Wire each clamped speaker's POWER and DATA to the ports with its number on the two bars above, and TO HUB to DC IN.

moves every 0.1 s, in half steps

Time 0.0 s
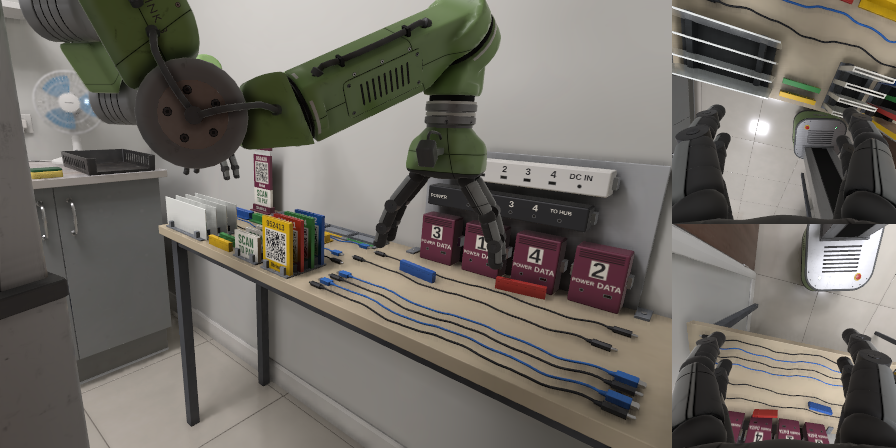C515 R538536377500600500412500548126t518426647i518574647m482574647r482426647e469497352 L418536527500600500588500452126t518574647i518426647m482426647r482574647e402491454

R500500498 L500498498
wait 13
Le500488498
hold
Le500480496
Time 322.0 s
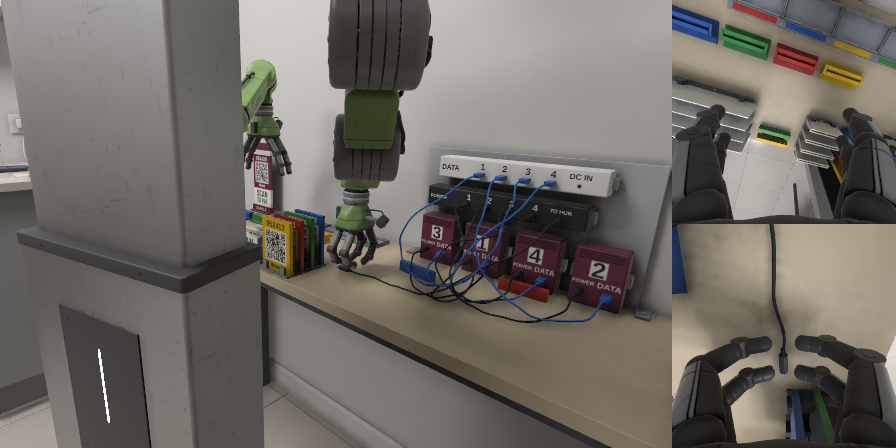C515 R515582477499600500434499425022t518481631i518519631m482519631r482482631e515507400 L451536550500600502589501454126t518574647i518426647m482426647r482574647e437503479

hold
hold
hold
R500500498
R500502498
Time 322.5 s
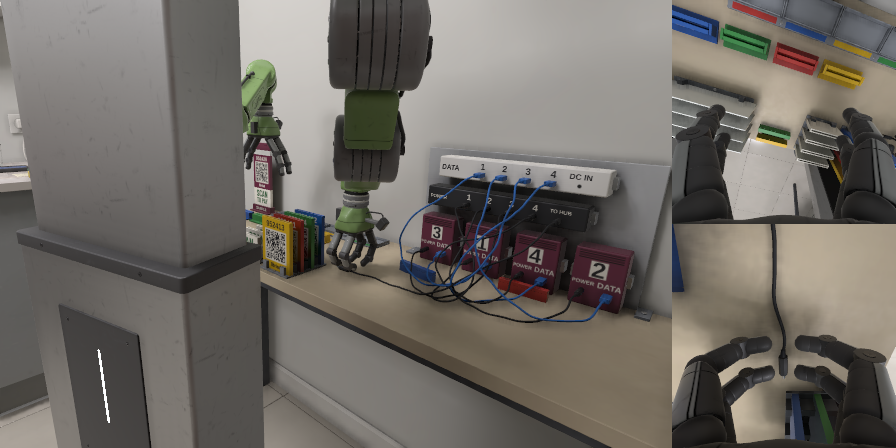C515 R515583477498600501435500424022t518481631i518519631m482519631r482482631e515508400 L451536550500600502589501454126t518574647i518426647m482426647r482574647e437503479

R500508500
R500516502500502500500
R500518502
R502516500
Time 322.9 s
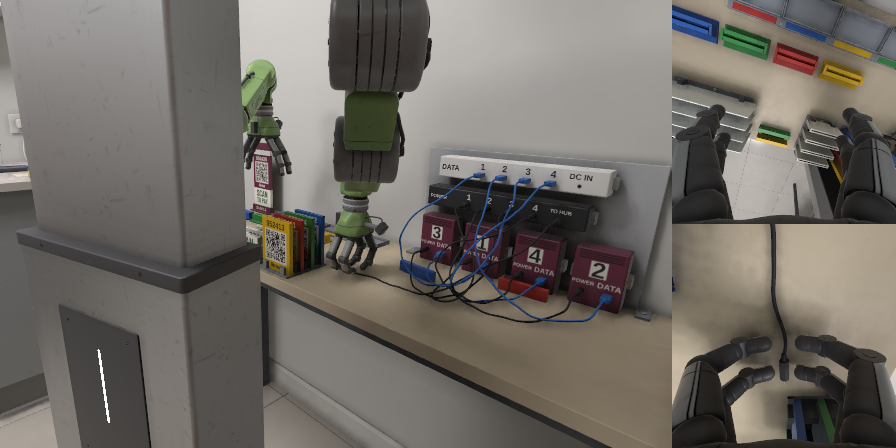C515 R515586478498600501434500425022t518481631i518519631m482519631r482482631e515508401 L451536550500600502589501454126t518574647i518426647m482426647r482574647e437503479

R502514498
R500510496
R500504498
hold
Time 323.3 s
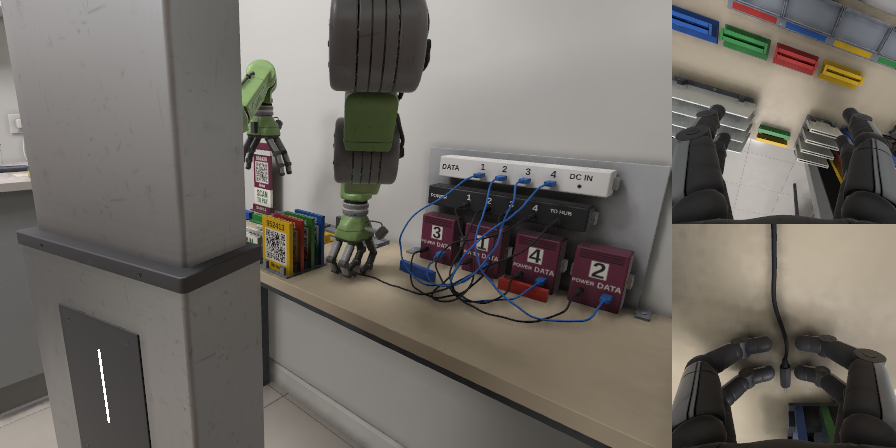C515 R515588478499600501434500425022t518481631i518519630m482519631r482482631e515509402 L451536550500600502589501454126t518574647i518426647m482426647r482574647e437502479

hold
Rt500504500i500495500m500494500r500505500
R500502498
Rt500504500i500495500r500505500
Rt500503500i500495500m500495500r500505500
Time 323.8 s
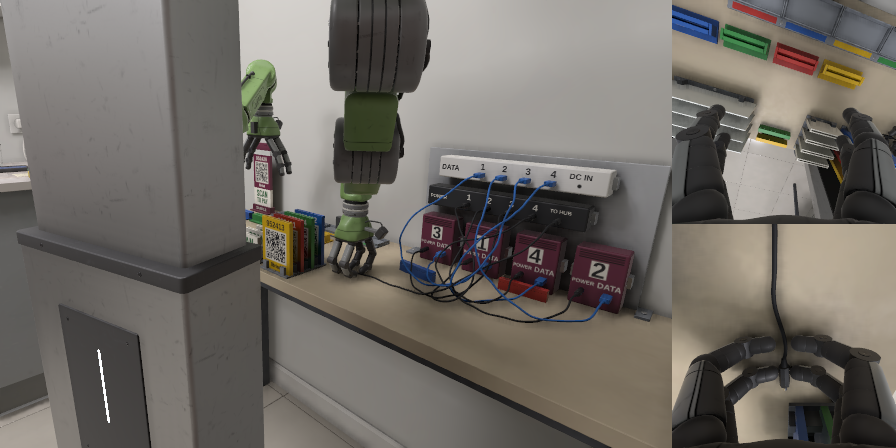C515 R515588478499600501434500425013t518485630i518514630m482513631r482486631e515509402 L451536550500600502589501454126t518574647i518426647m482426647r482574647e437502479

Rm500495500r500505500
Rt500503501i500495501m500500499r500500499
Rt500504500i500495500m500500499r500500499
Rt500504500i500495500
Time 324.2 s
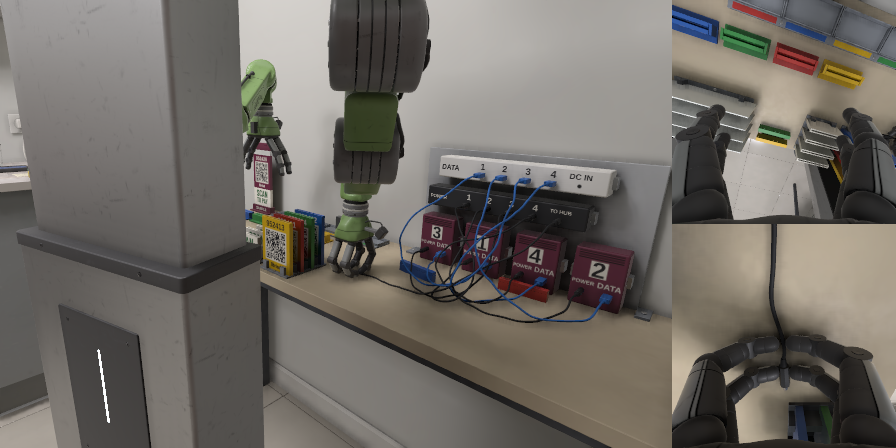C515 R515588478498600501434500425004t518489630i518509630m482513631r482487631e515509402 L451536550500600502589501454126t518574647i518426647m482426647r482574647e437502479

Rt500504500i500495500
Rt500504500i500495500
Rt500504500i500495500
Rt500500499i500498499
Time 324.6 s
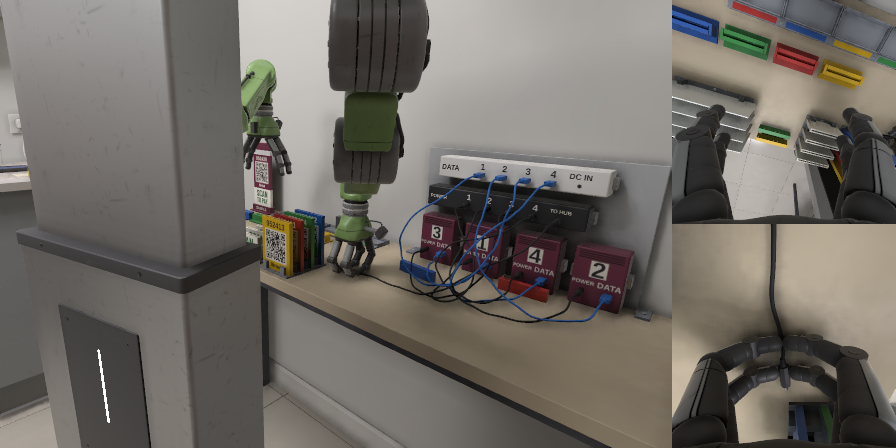C515 R515588478499600501434500425000t518491631i518507631m482513631r482487631e515509402 L451536550500600502589501454126t518574647i518426647m482426647r482574647e437502479

Rt500508494i500486491m500486492r500514492
Rt500516488i500476481m500476483r500524483
Rt500521484i500470473m500470476r500530476
Ri500471474
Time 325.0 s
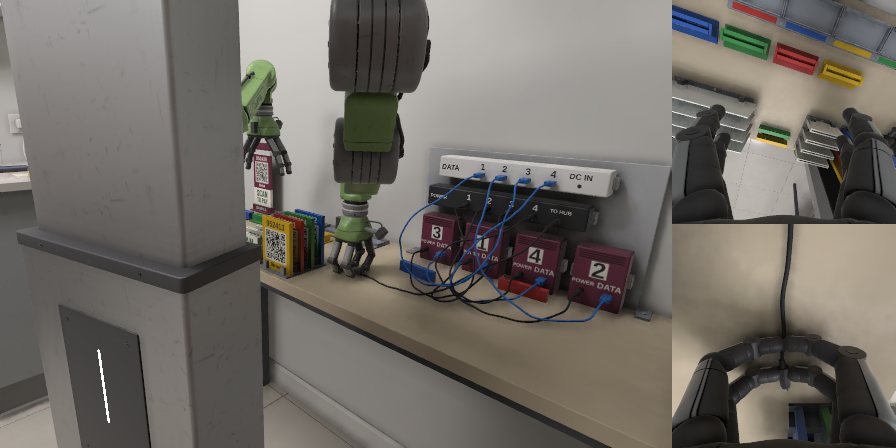C515 R515588478499600501434500425000t518494629i518505629m482510629r482489629e515509402 L451536550500600502589501454126t518574647i518426647m482426647r482574647e437503479

Ri500472475
Ri500473476r500529478
hold
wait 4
R502498496
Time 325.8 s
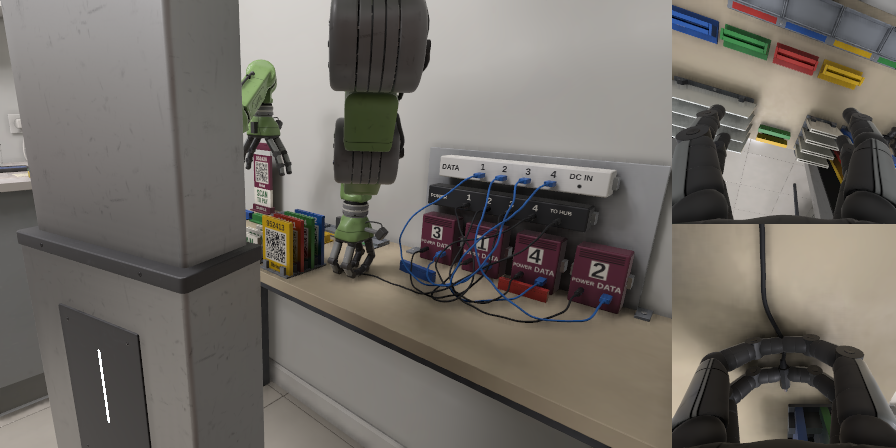C515 R515588478498600501434500425000t518495629i518504629m482510629r482489629e515509402 L451536550500600502589501454126t518574647i518426647m482426647r482574647e437503479

hold
hold
hold
R502470498
R508438495500504500500
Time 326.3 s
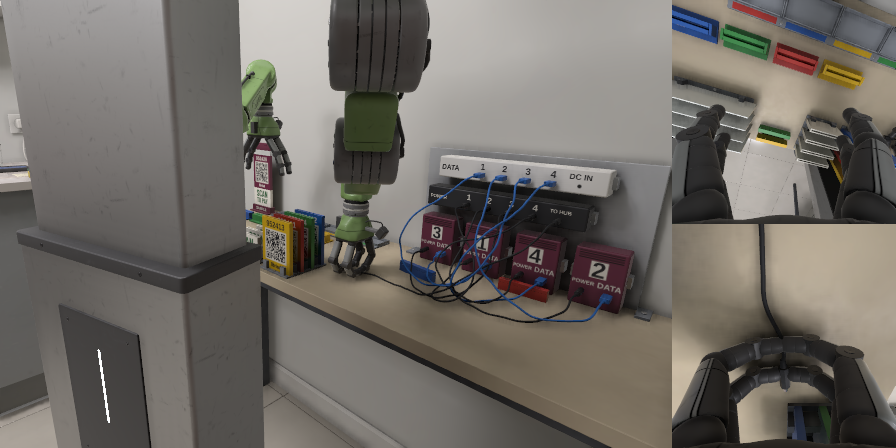C515 R515586478498600501434500425000t518495629i518504629m482510629r482489629e515508401 L451536550500600502589501454126t518574647i518426647m482426647r482574647e437503479

R525414486500516500500
R542402478500528500500
R554398473500536500500
R562400471500540500500
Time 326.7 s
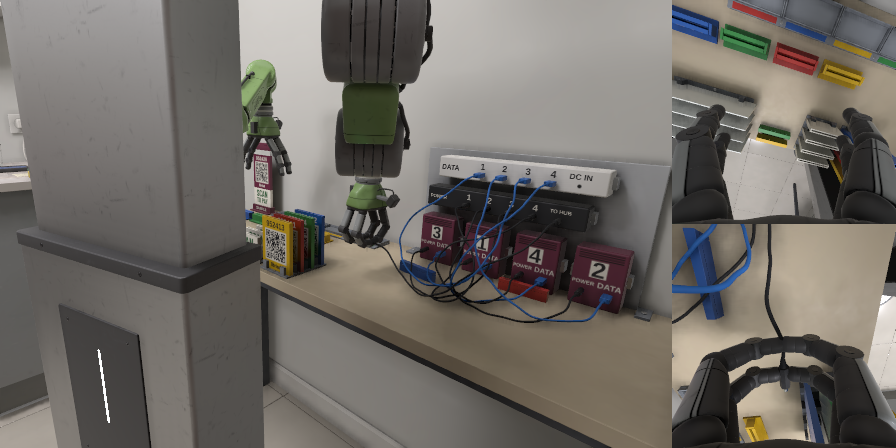C515 R523566474499600502422500438000t518495629i518504629m482510629r482489629e516505396 L451536550500600502589501454126t518574647i518426647m482426647r482574647e437502479

R566402470498540500500
R566404472498540500500
R568406472498540500500
R574410469498540500500
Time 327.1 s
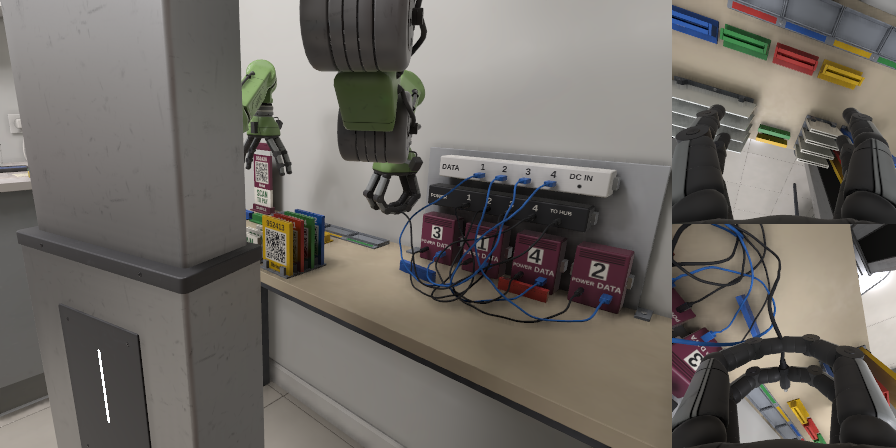C515 R537546469499600503407500463000t518495629i518504629m482510629r482489629e518499394 L451536550500600502589501454126t518574647i518426647m482426647r482574647e437502479

R581418467498542500500
R587426462498542500500
R594440456498542498500e521460506
R600456449496544498500e522466504
